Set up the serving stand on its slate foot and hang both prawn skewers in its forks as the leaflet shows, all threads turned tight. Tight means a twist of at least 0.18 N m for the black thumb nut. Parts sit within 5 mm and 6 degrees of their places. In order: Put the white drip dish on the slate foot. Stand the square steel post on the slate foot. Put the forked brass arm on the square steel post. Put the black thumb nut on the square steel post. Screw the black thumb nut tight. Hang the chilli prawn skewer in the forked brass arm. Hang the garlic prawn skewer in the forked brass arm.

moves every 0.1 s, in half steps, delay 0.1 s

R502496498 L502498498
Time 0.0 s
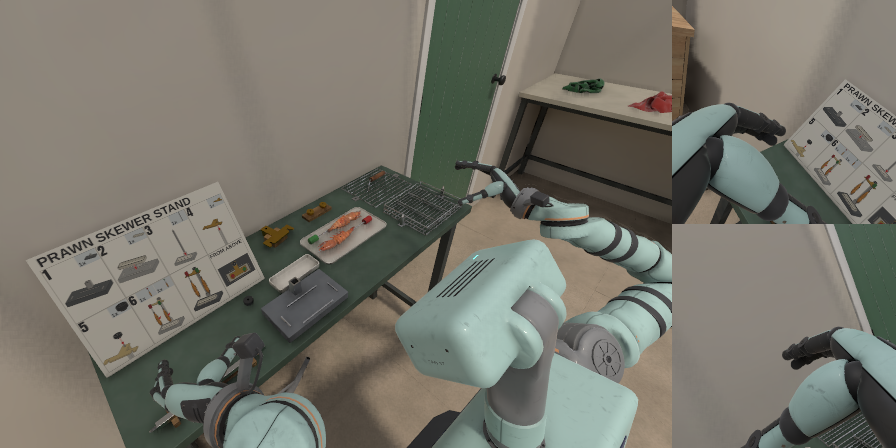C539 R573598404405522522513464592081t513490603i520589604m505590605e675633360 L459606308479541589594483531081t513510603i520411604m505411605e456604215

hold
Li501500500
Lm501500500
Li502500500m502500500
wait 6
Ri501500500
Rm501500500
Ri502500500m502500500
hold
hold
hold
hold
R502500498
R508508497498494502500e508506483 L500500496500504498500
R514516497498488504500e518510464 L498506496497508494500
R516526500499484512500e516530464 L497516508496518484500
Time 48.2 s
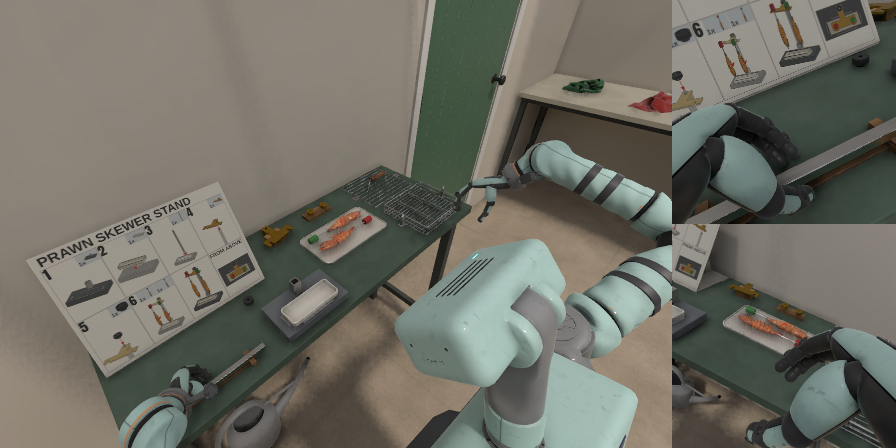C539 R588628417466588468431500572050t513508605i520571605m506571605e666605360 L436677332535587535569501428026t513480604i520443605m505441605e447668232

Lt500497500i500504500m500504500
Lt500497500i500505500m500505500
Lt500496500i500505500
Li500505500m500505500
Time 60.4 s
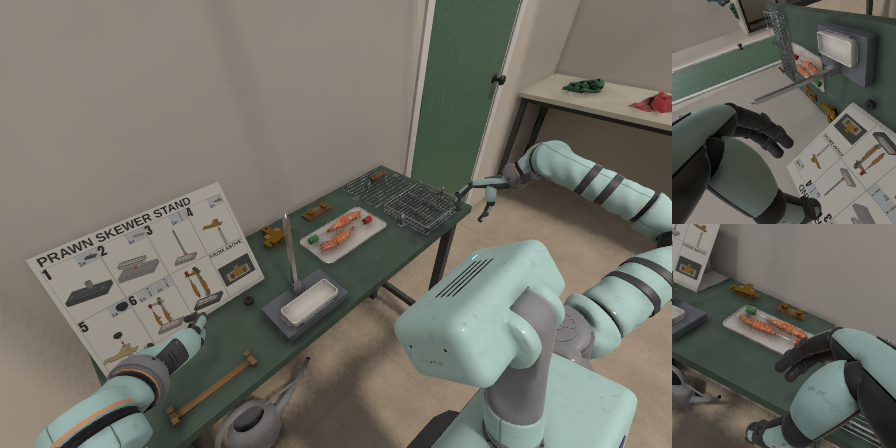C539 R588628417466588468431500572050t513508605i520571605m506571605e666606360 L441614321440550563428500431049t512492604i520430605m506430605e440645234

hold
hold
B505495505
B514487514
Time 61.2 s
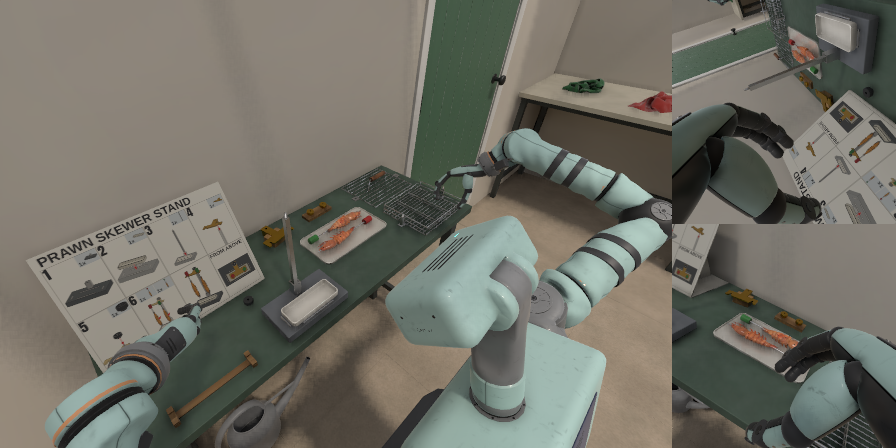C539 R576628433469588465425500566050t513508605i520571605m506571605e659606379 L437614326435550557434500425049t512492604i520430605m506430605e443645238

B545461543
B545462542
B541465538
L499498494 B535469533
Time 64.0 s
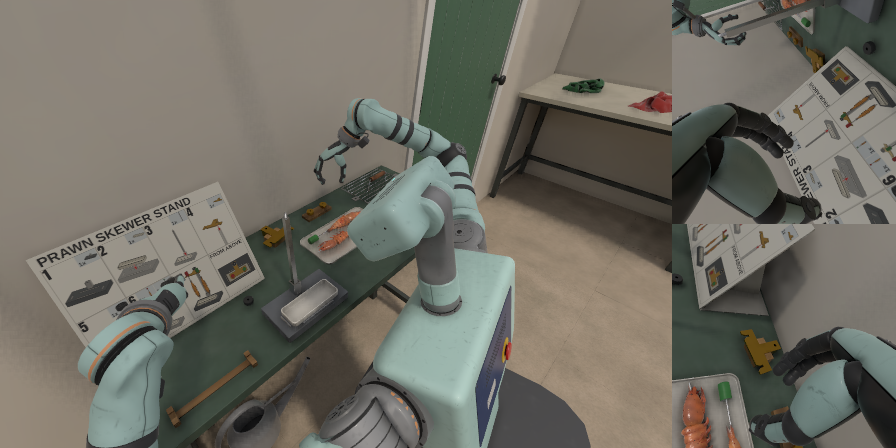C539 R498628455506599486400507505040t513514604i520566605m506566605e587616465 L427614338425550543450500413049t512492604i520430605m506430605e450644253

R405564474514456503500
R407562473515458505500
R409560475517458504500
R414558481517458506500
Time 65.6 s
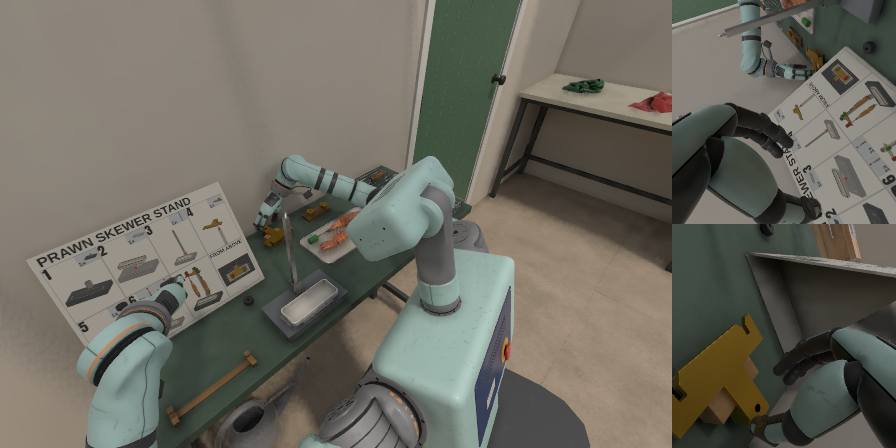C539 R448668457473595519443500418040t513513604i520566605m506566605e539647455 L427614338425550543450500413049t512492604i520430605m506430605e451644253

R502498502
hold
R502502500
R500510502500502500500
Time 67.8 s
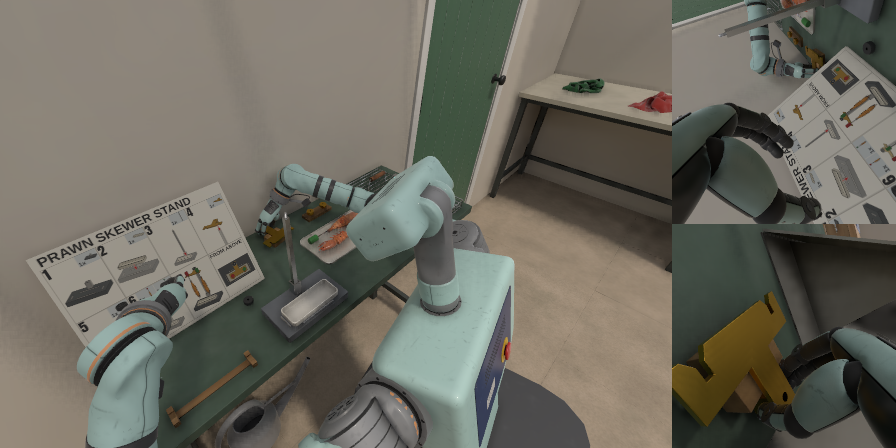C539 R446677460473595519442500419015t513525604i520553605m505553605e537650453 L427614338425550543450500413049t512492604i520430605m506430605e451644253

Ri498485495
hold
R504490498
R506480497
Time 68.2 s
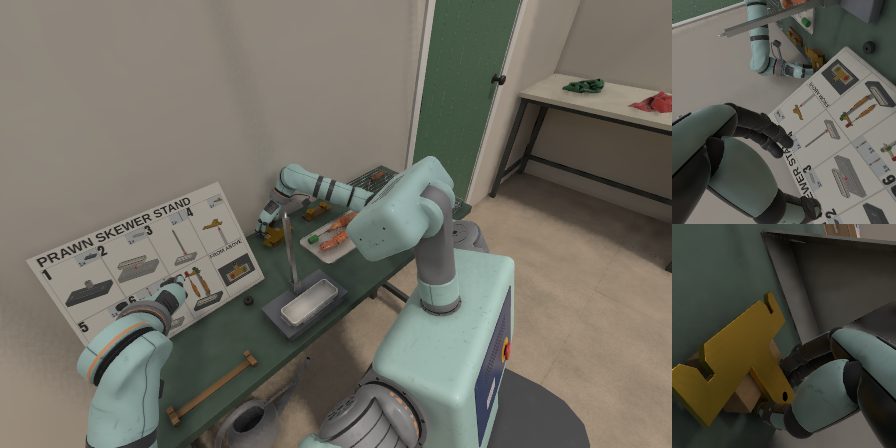C539 R446677459474595519442500419015t513525604i520553605m506553605e537650453 L427614338425550543450500413049t512492604i520430605m506430605e451644253

R508470495500500498500
R509462493498500496500
R513460489495500494500
R516460484493500491500
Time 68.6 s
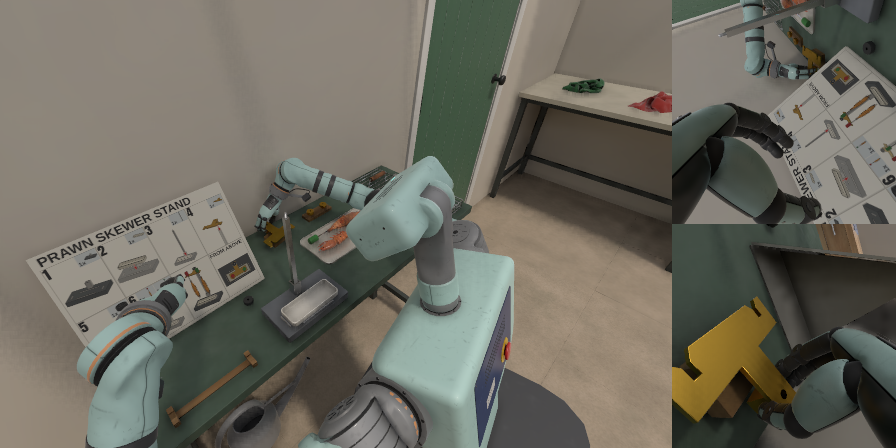C539 R447671458475595518442500419015t513526604i520553606m506553605e537648454 L427614338425550543450500413049t512492604i520430605m506430605e451644253

R520462480493500489500
R522466478491500489500
R520472480491500489500
R518476484493500491500
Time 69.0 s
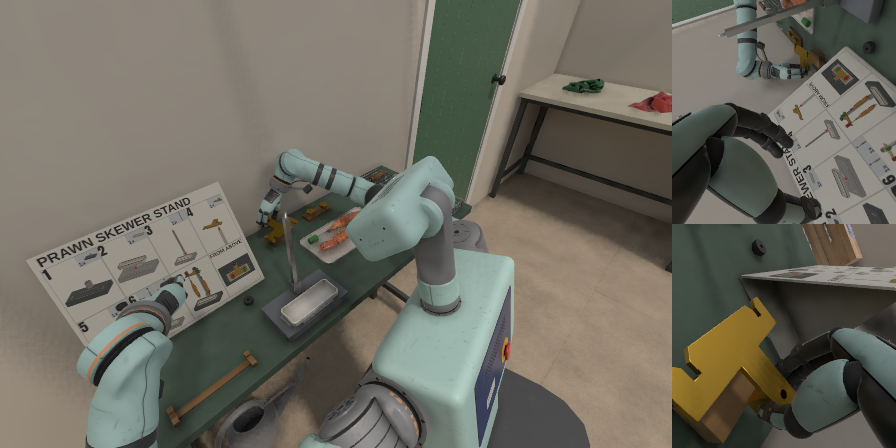C539 R451664454483598512442500419015t513525604i520553606m506553605e537643454 L427614338425550543450500413049t512492604i520430605m506430605e451644253

R513482491495500494500
R508490495
hold
hold
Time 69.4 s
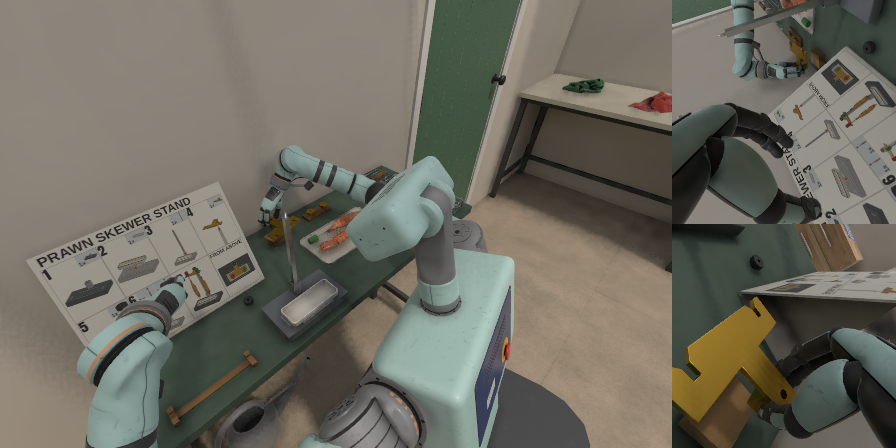C539 R453662452486599510442500419015t513525604i520553606m506553605e538641455 L427614338425550543450500413049t512492604i520430605m506430605e451644253

R508494483500502498500
R514492462502504496500
R521492446504506496500
R526492435504506496500
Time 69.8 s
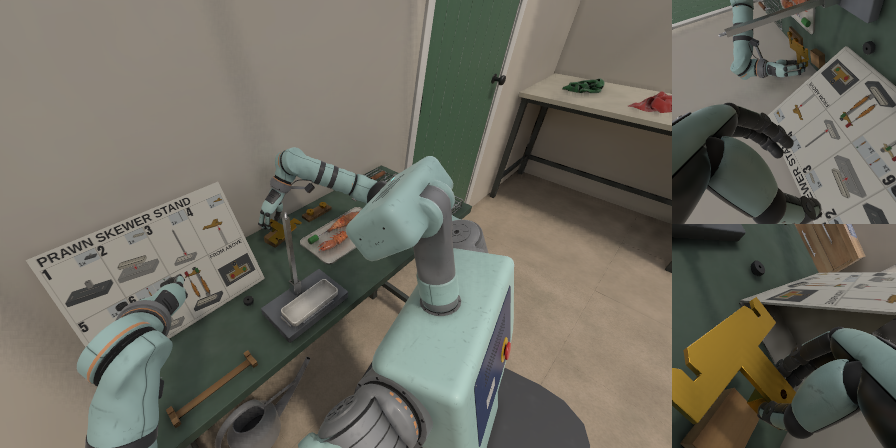C539 R454662448488599511441502420015t513525604i520553606m506553605e539642456 L427614338425550543450500413049t512492604i520430605m506430605e451644253

R522492443502504498500
R516494458500504498500
R510496477
hold
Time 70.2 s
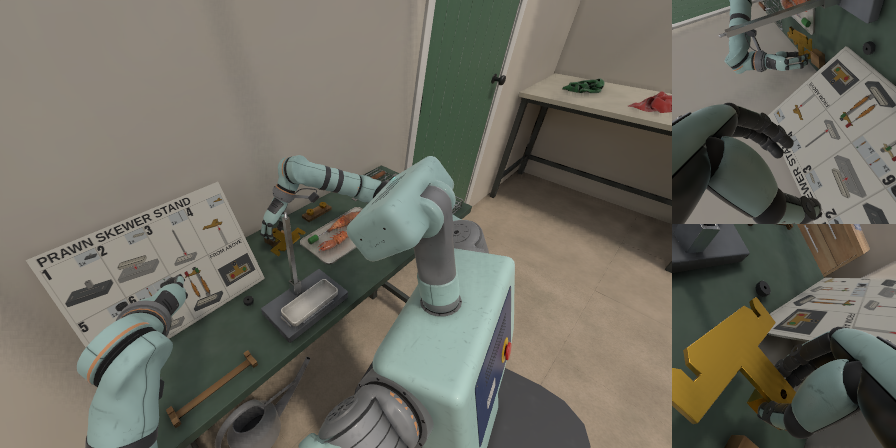C539 R458661436490599514437505422015t513526604i520553606m506553605e542642458 L427614338425550543450500413049t512492604i520430605m506430605e451644253

Ri497484493m499488495
hold
hold
R504486498 L506490497e504488496
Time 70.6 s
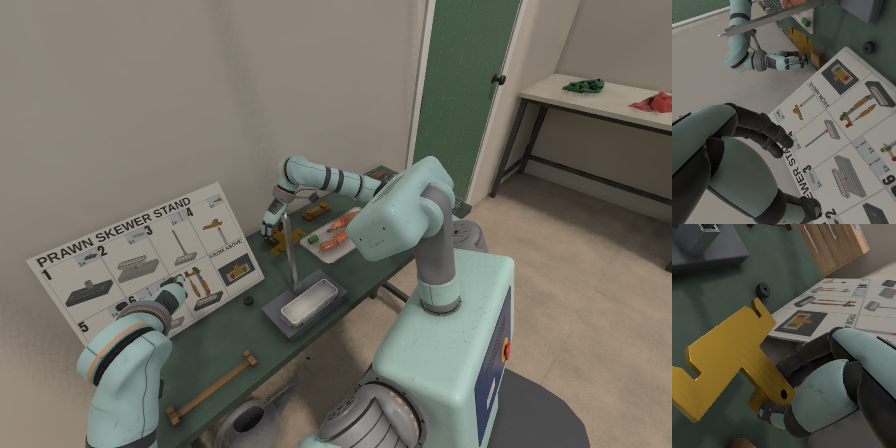C539 R458661435491599513437505422015t513526604i519553605m505553605e542642458 L427614338425550543450500413049t512492604i520430605m506430605e450644253

R504476498e499476494 L506478497e511470485
R506466497e501464490 L506468497500500502500e516458482
R506458499502500500500e503458486 L508462497e518450482
R504452500e500452482 L506454497e518444484
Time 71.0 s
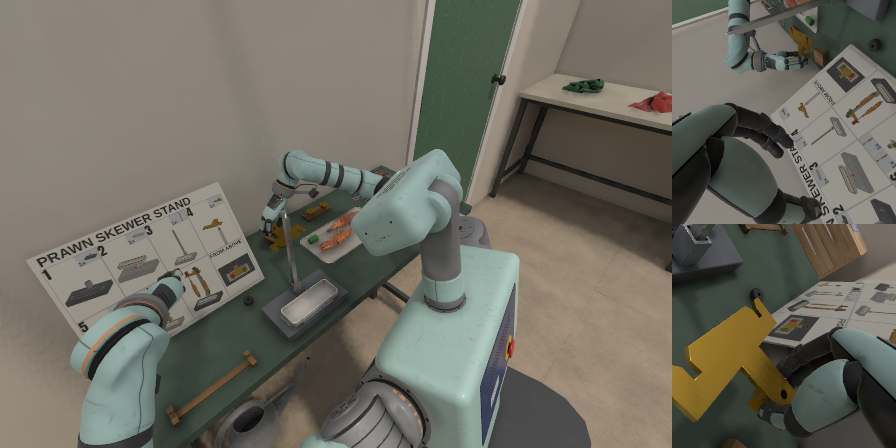C539 R459656435491599514437505422015t513526604i519553605m505553605e543638457 L427609337425550543450500413049t512492604i520430605m506430605e453638250

R504448498500500500500e500450480 L504448498e517438488
R502446500e500446480 L504446500e515436488
R502452500e500450482 L504454500e513446493
R504460500t502526489e500460482 L502462500e510460495
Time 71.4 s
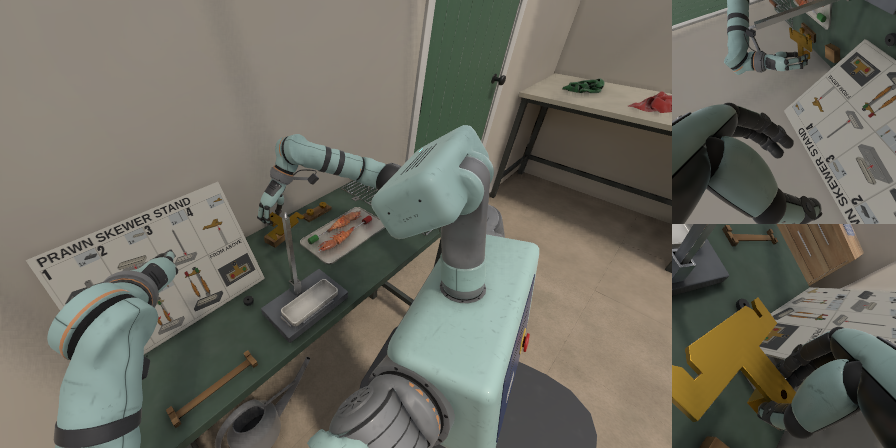C539 R459644435490599514437505422015t513526604i519553605m505553605e544625453 L428597337425550543450500413049t512492604i520430605m506430605e457623247

R504460500e500460482 L502462500e510460497
R502458500e500456482 L502458500e510456497
R502458500500500502500e498458482 L504458500e508458497
R504456500e498458482 L504458500e508458497
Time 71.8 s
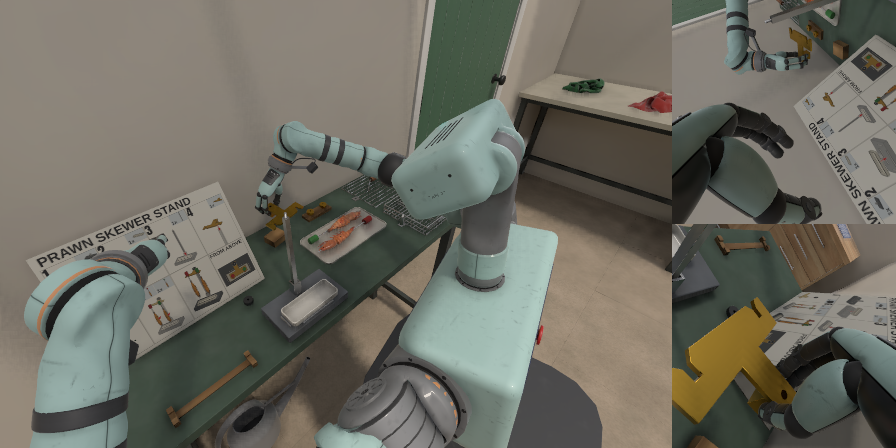C539 R459636435490599514437505422015t512526604i519553605m505553605e544616450 L427589337425550543450500413049t512492604i520430605m506430605e459613245

R504458500500500500500e498456482 L504460500e508458497
R504462500e496458482 L504462500e508462499
R502458500e496458480 L502460500e506460499
R502454500e494454481 L502456500e506456501
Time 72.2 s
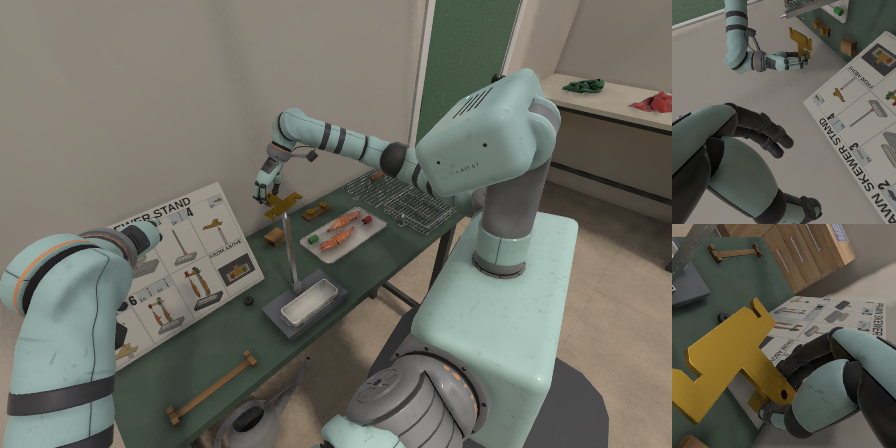C539 R459627435490598514437505422015t512526604i519553605m505553605e545606446 L427581337425550543450500413049t512492604i520430605m506430605e461603244

R504456500e496454482 L504454500e506456501
R504456500e496456482 L504456500e504456502
R504460500e494458482 L502460502e504460502
R502458500e494456482 L502458502e504458502
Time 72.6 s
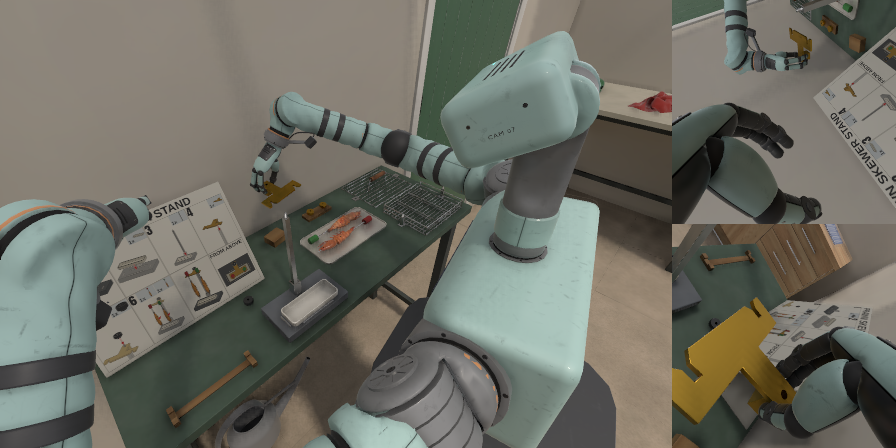C539 R459618435490598514437505422015t512526604i519553605m505553605e545596443 L427571337425550543450500413049t512492604i520430605m506430605e463592244

R502458500e494456482 L502460500e504458502
R504458500e494458482 L502460500e504460500
R504456500e494456482 L502458500e504456502
R504456500500500498500e492454483 L504456500e504456502
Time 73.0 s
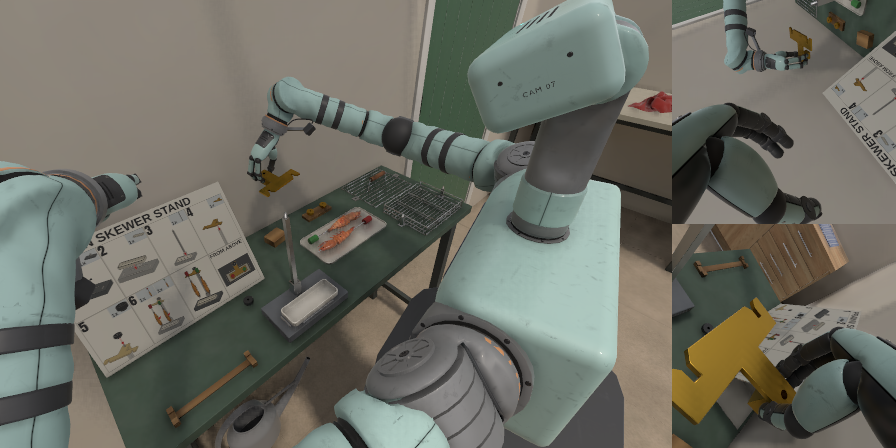C539 R458610435490598514437505422015t512526604i519553605m505553605e544587440 L427563337425550543450500413049t512492604i520430605m506430605e464583243

R504460500e492460485 L504462502e502460502
R502468500e495468486 L502468502e502468502
R502470502e495472486 L502470500e502470502
R504476502e497474486 L502476500500500500500e504472500
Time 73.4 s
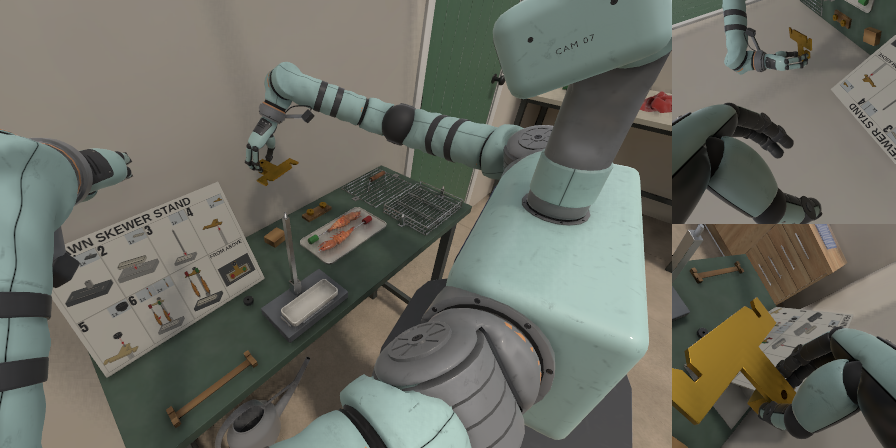C539 R458603435491599514437505422015t512526604i519553605m505553605e543578437 L427556337425550543450500413049t512492604i520430605m506430605e465573243

R504484498e497484488 L504486500e506478499
hold
R506498499 L504498500
hold
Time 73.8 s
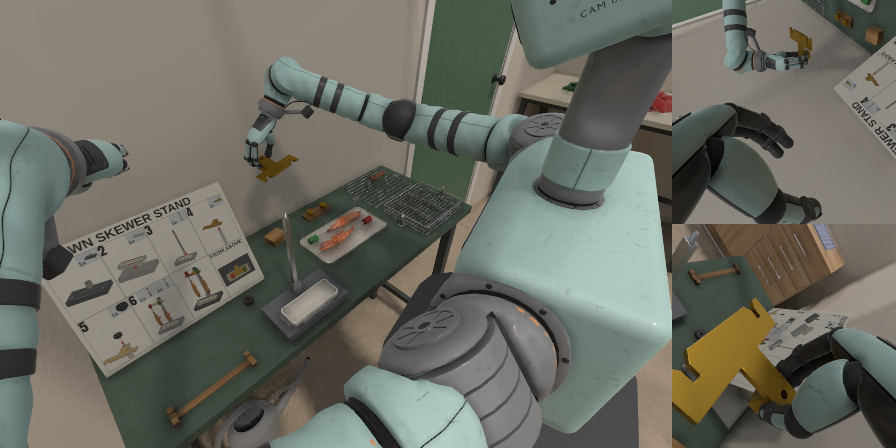C539 R458601435491599514437505422015t512526604i519553605m505553605e543575435 L427553337425550543450500413049t512492604i520430605m506430605e467569242

hold
hold
R514486482498502500500 L506494499500500500500
R526480461498504500500
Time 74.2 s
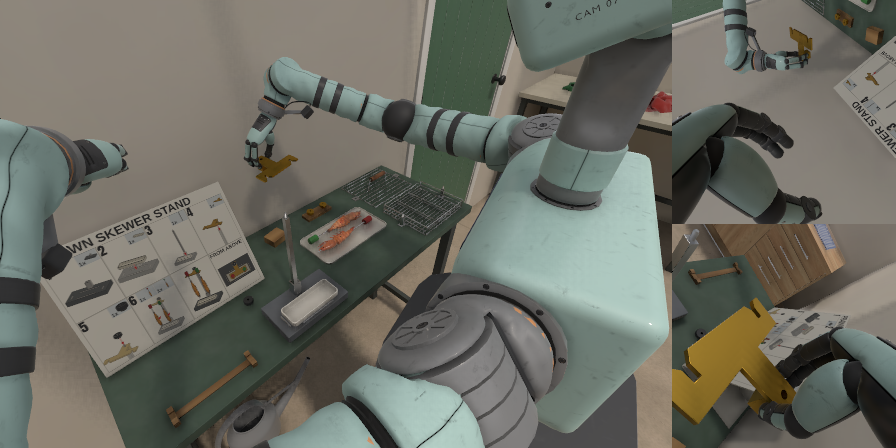C539 R458601435491599514437505423015t512526604i519553605m505553605e543575435 L426554338425550543450500413049t512492604i520430605m506430605e466569242

R537476444498506500500
R543476431496508500500
R543482425494508501500
R538492424492506501500
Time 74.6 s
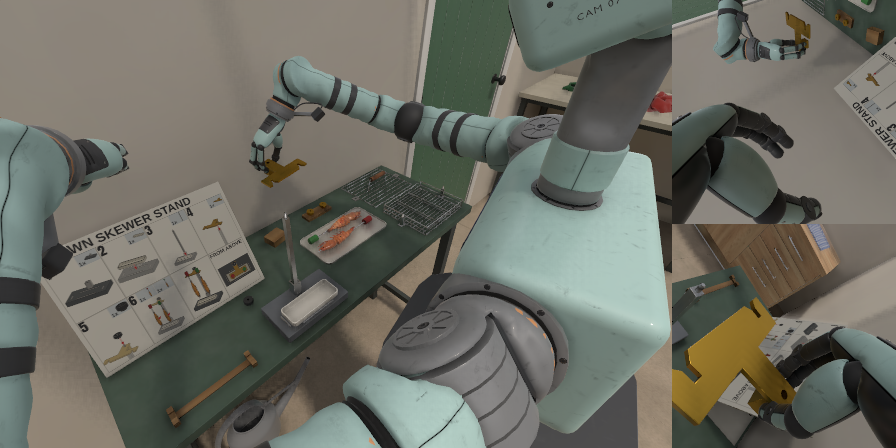C539 R466597422491599513433504426015t512526604i519553605m505553605e550578441 L427553338425550543450500413049t512492604i520430605m506430605e466569242

R534502424492504503500
R533508426492504503500
R531510428490506503500
R529510433492504503500
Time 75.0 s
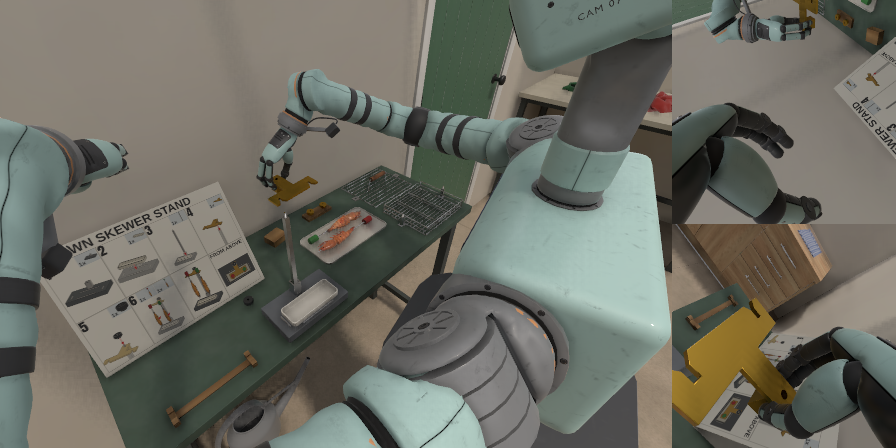C539 R473599405489599509430498429015t512526604i519553605m505553605e555582443 L427553338425550543450500413049t512492604i520430605m506430605e466569242

R525508447494502501500
R518504462494502501500
R510500481
R506498495
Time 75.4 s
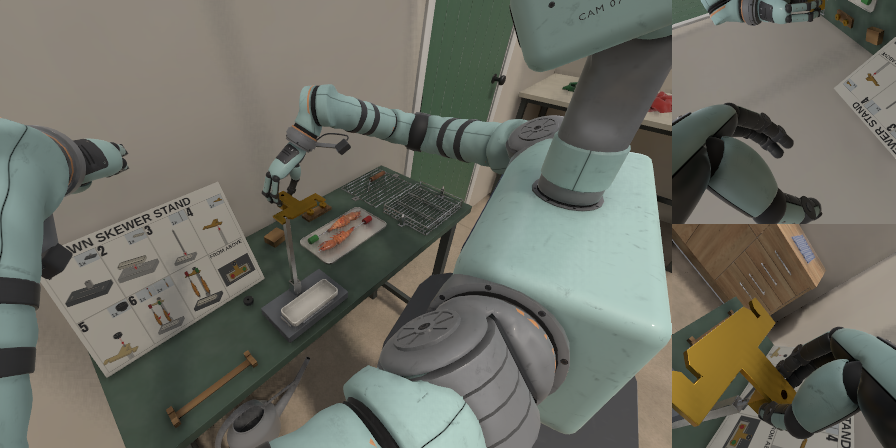C539 R477601394487599506428495431015t512526604i519553605m505553605e556586443 L427553337425550543450500413049t512492604i520430605m506430605e466569242

hold
hold
hold
hold
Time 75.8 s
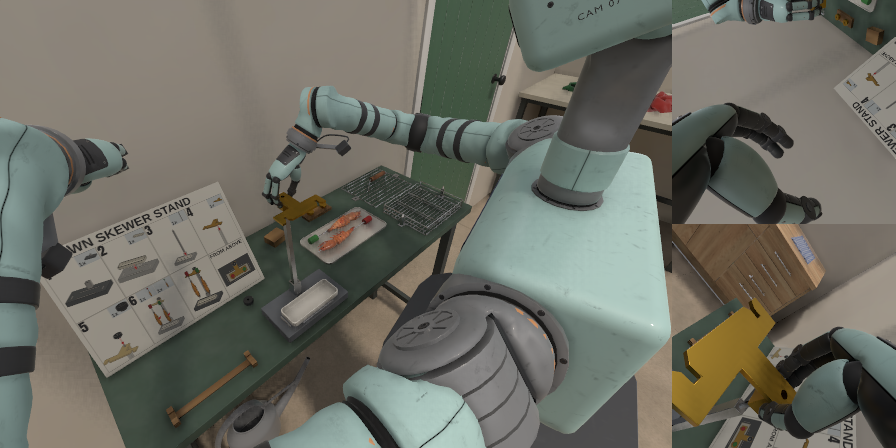C539 R477601394488599505428495431015t512526604i519553605m505553605e556586443 L426553338425550543450500413049t512492604i520430605m506430605e466569242

R504496500
R504500500498502498500
R504504500
R504504500
R504504500498502500500
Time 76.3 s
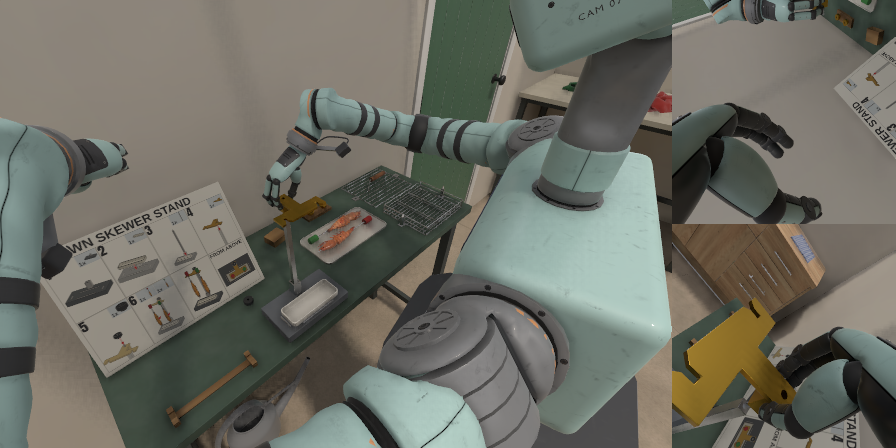C539 R477602394488599505427495431015t512526604i519553605m505553605e556587443 L427553337425550543450500413049t512492604i520430605m506430605e466569242

R504506500
R504506500
R504506502
R502506502
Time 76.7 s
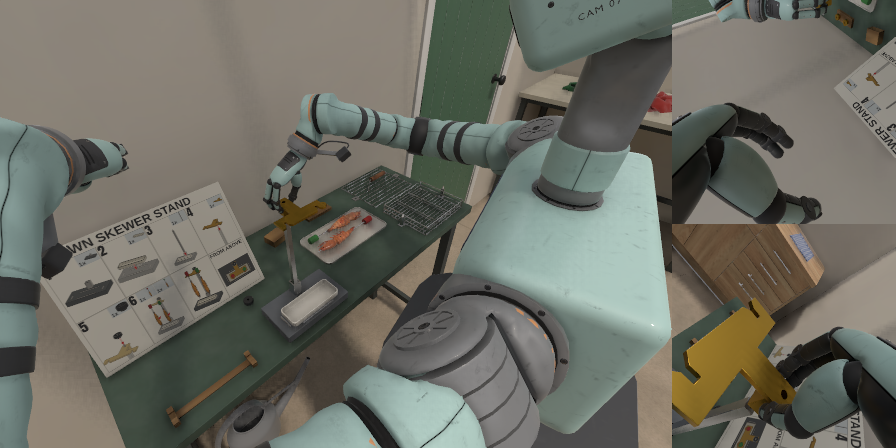C539 R477605394488599504427494432015t512526604i519553605m505553605e557588443 L427553337425550543450500413049t512492604i520430605m506430605e466569242

R502506500
R504506500
R504506500
R504506500
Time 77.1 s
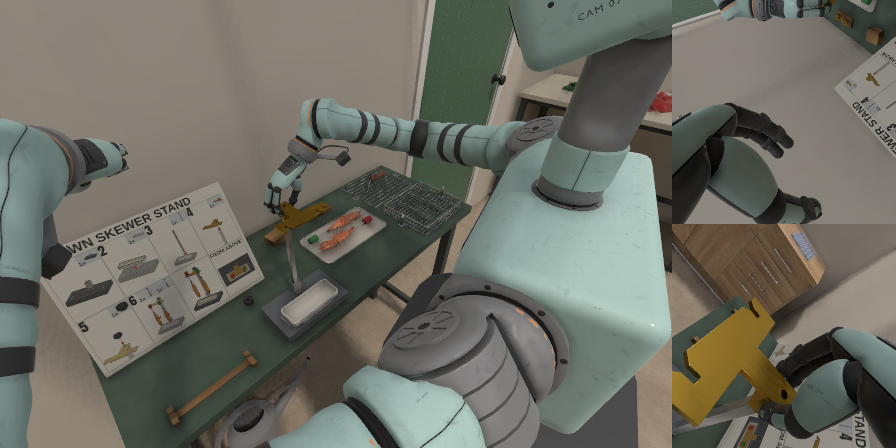C539 R477607394488599504427494432015t512526604i519553605m505553605e557590443 L427553337425550543450500413049t512492604i520430605m506430605e466569242

R504506500
R504506500e499514494
R504506502
R504506502
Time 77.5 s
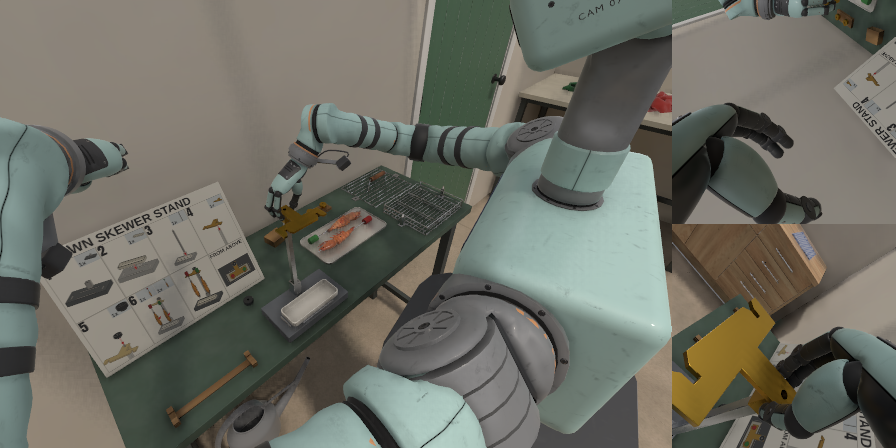C539 R477610394488599504427494432015t512526604i519553605m505553605e558592442 L427553337425550543450500413049t512492604i520430605m506430605e466569242

R504508500
R504506500
R504504500
R502504500
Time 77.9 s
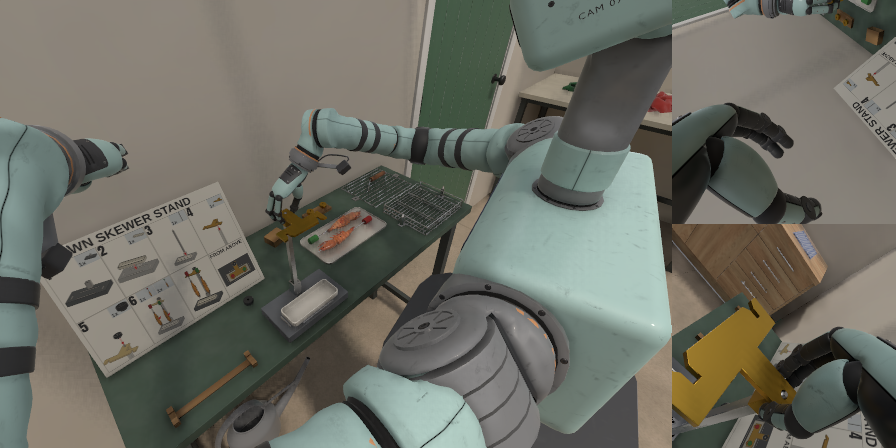C539 R477612394488599504427494432015t512526604i519553605m505553605e558594442 L427553337425550543450500413049t512492604i520430605m506430605e466569242

R502504500t503525490i498483493m500488496
R504502502
hold
R504496500
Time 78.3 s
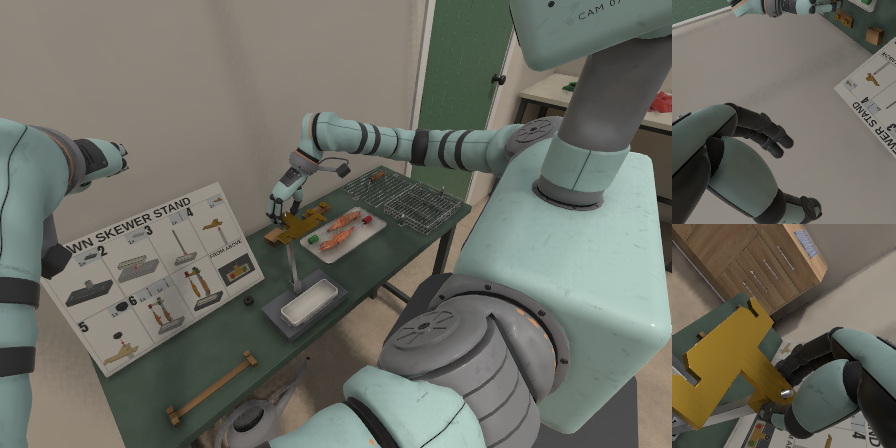C539 R477614394488599504427494432015t512525604i520553605m506554605e559595441 L427553337425550543450500413049t512492604i520430605m506430605e466569242

hold
hold
R504498502t502513496i499491497m499494498 L507516509499496494500t500495500i500505500m500505500
Rt500501500i500500501m500499500 L510540521499492488500t500494500i500502500m500502500
Rt500499500i500501500m500501500 L513560531496490484500t500497500i500502500
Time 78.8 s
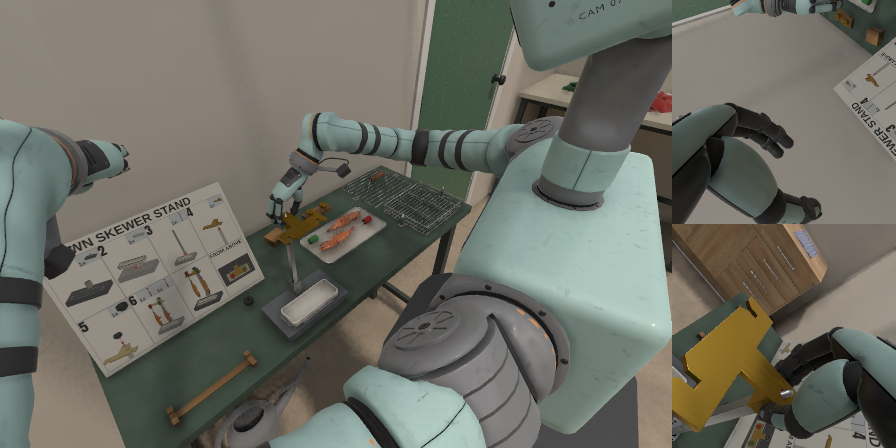C539 R477614394488599504427494432015t512525604i520553605m506554605e559595441 L427555338425552542451501413048t512491604i520431605m506430605e466569242

Rt500499500i500502500m500502500 L516574539496488480500t500497500i500501500m500501500
Rt500499499i500502499m500502499 L516582543496486476500t501492499i500505499m500505499
R502496500t500498500i500503500m500503500 L519586544495486474500t500498500i500501500m500501500
R502490500t500491500i500508500m500508500 L519586544496486476500t500492500i500504500m500504500
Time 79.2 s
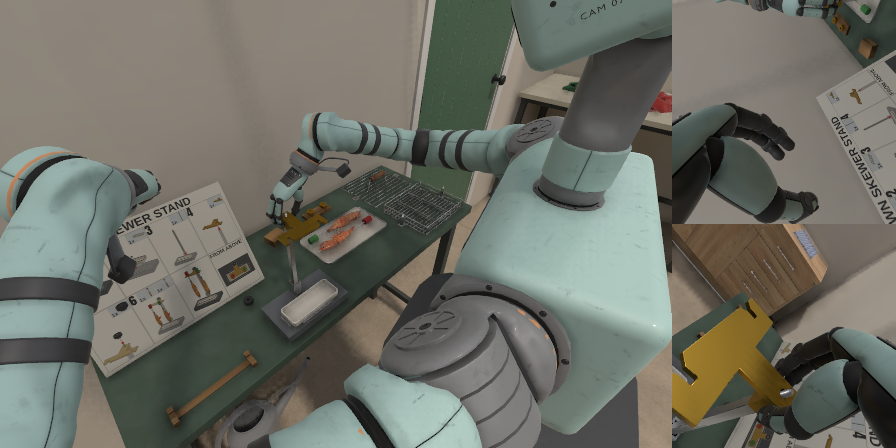C539 R477614394488599504427494432020t512523604i520555606m506556605e559595441 L429572346431564534460505408039t513486604i520434605m506433605e464574247

R504484500t501489500i500511500m500511500 L518588542496486476500t500504501i500499501m500499501
R508470499m499508500 L518588542496486476500e490554543
R510456501 L519590544496486476500m500499500e493556549
R513450509t500498501 L517590545497486474500t500503500
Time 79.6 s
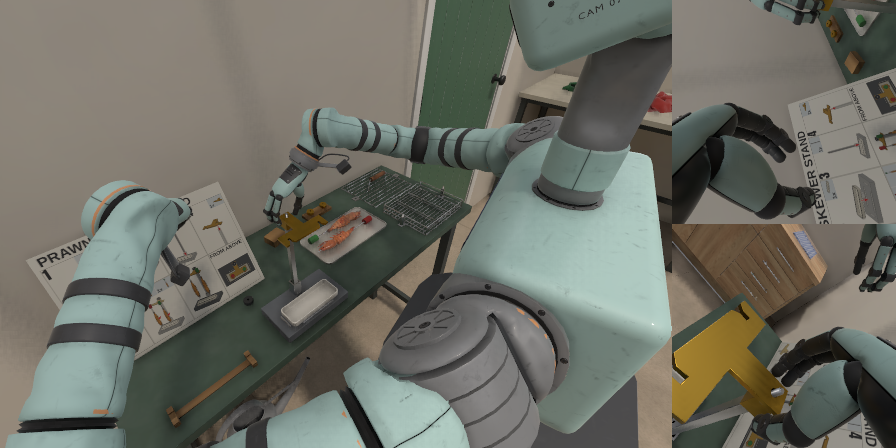C539 R477611394488599504427494432039t512514604i520565605m506565605e558593442 L433593355441577524472508404037t513484605i520435606m506435606e461583255

R516450522500500498500t500499501i500501500m500502500 L514588543496484476500
R525452546t500496501i500504500m500505500 L516588543496486476500
R533456567498498496500m500504500 L516588543498486476500
R541460582t500497500 L516586543496486478500
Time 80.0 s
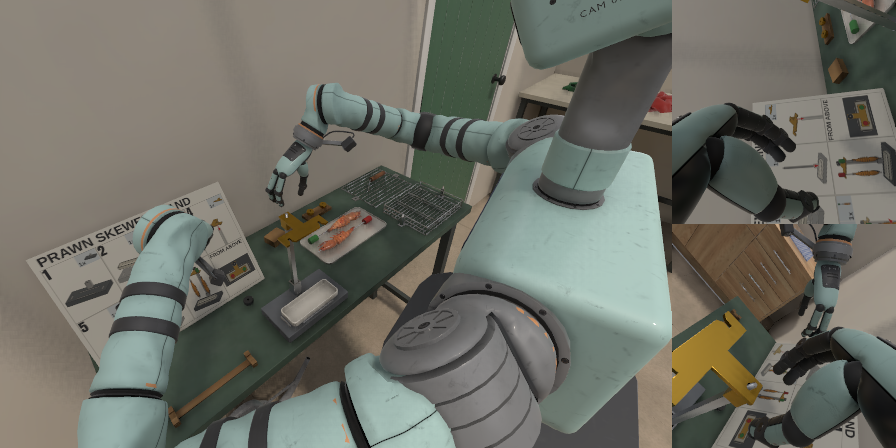C539 R481600400489599504427495432044t512511605i520568605m505568605e561586446 L436615365455588515485509402040t513487605i520435606m506435605e461594266

R543462590498500496500e547478525 L516582541496486478500
R543462590497500494500e540478520 L514580539498486478500
R541460588499498494500 L512580535498488478500
R539456586499498494500 L511576533496488480500
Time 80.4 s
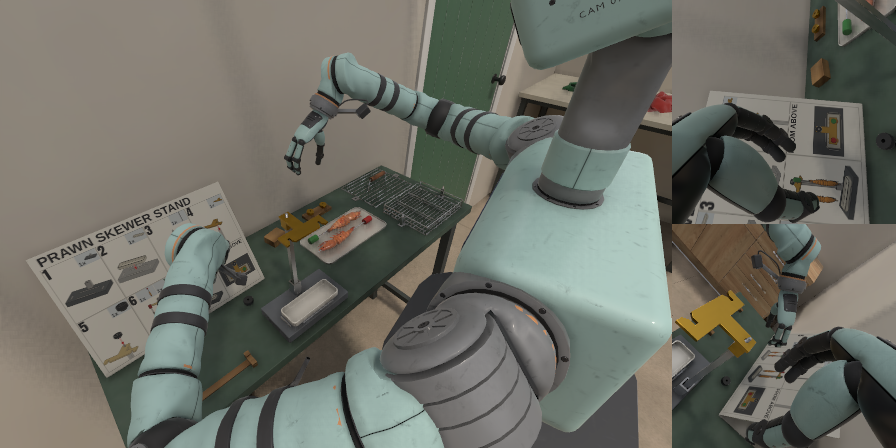C539 R490592419492600502427495432050t512508605i520571605m505570605e572580452 L440635374470595508498508400040t513487605i520435606m506435605e463604276

R539456585499500494500 L511572533496488482500
R539454585499500494500 L509572533498488482500
R539452585499498494500 L509572531498488482500
R537450583500498496500 L509568529498488482500
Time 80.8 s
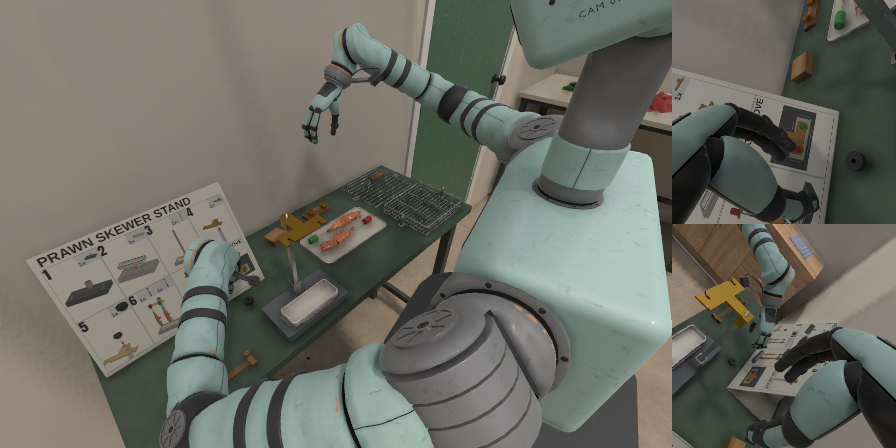C539 R498582438496600500428497431050t512508605i520571605m505570605e579572455 L442653382485599503508504400040t513487605i520435606m506435605e467611287

R536450581499500494500 L509564529498488482500
R536450579499500494500 L506552523499490486500
R534454573499500494500 L504536516499494492500
R526462556500500496500 L503518506500496496500
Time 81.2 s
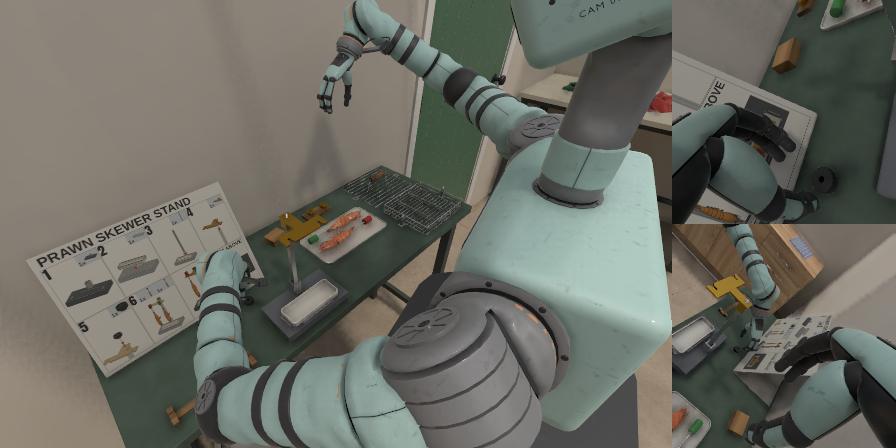C539 R506572457499600499428499430050t512508605i520571605m505570605e581563455 L445667389498600500517501401040t513487605i520435606m506435605e472615297

R518472536500500496500
R510482517
hold
hold
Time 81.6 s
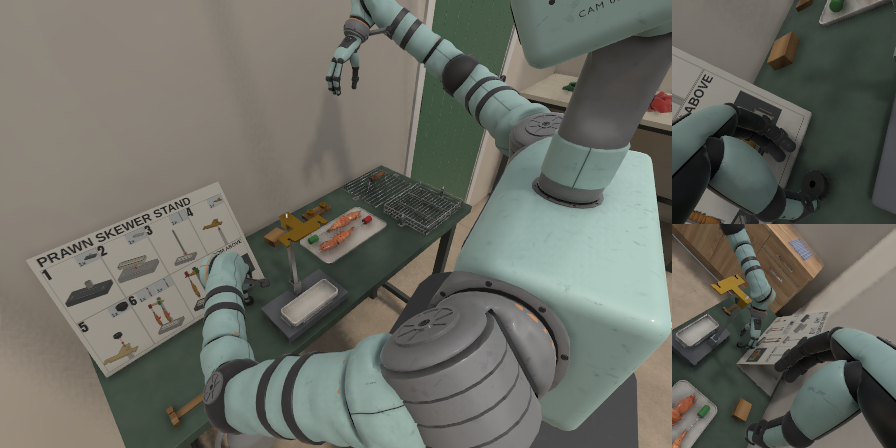C539 R511566467502600497429499430050t512508605i520571605m505570605e579556454 L445670390500600500518500402040t513487605i520435606m506435605e473615299

R502498496502500500500
hold
L502498498
L500504498
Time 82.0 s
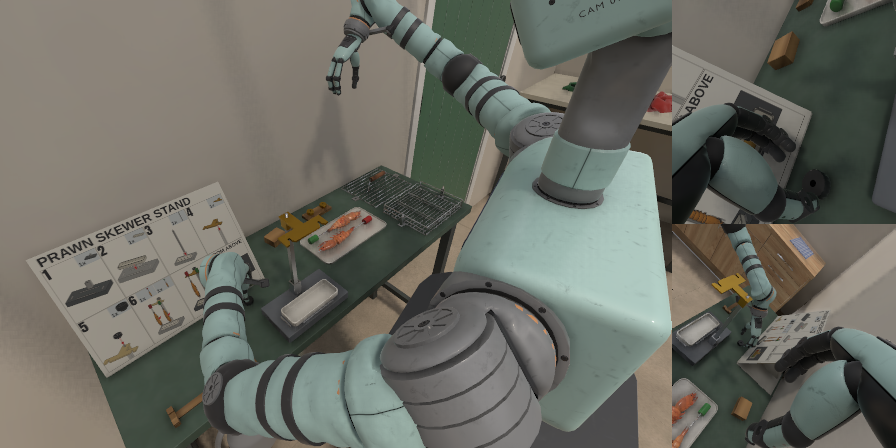C539 R511566467502600498428500430050t512508605i520571605m505570605e579556454 L445670390500600500518500402040t513487605i520435606m506435605e473615299

L500510496
L500516496500502500500
L500520496
L500522496
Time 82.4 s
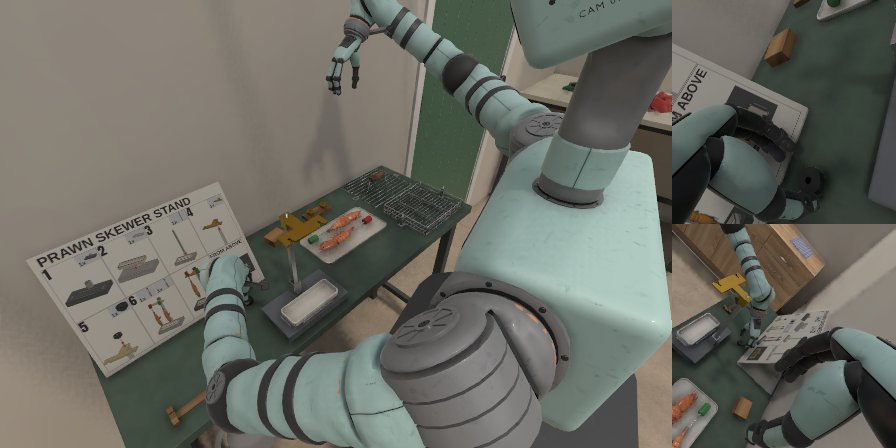C539 R511566467502600498428500430050t512508605i520571605m505570605e579556454 L445673390500600500518500402040t513487605i520435606m506435605e474616300

L500522496t500497500i500504500m500503500
L500516496t500494500i500506500m500505500
L502510498i500506500
L502504498t500495500i500507500m500505500
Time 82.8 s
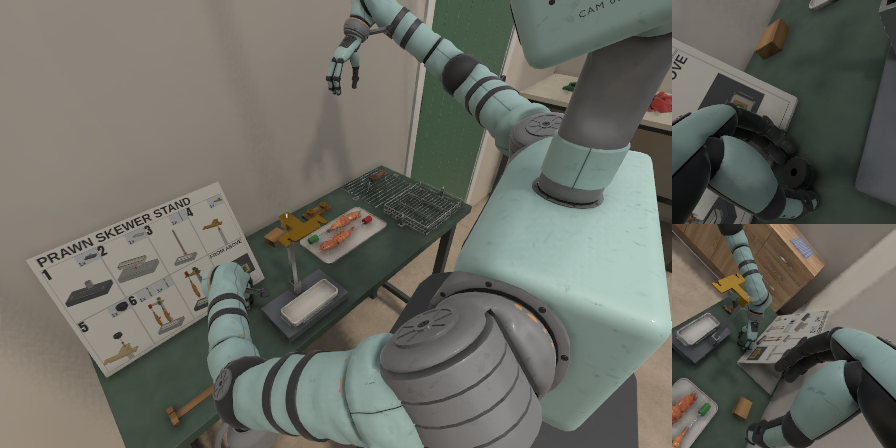C539 R511566467502600498428500430050t512508605i520571605m505570605e579556454 L445678390500600500517500402035t513485605i520438606m506437605e475617301

Lt500495500i500507500m500505500
Lt500495500i500507500m500505500
Lt500495500i500507500m500505500
Lt500500499i500502499m500505500
